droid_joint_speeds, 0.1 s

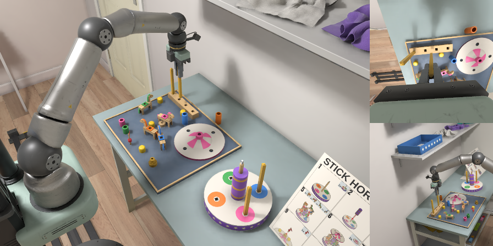R joints -26 46 -11 65 9 69 16, 651 220 973, 1 1 -100, -2 -100 -1, 10. Torso joints 502. Camera 55 -749 1708, 40 63 -67, 83 -56 -3

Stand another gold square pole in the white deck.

[0.24, -0.46, -0.06, 0.84, -0.01, -0.37, -0.21, 1.00, 0.001]
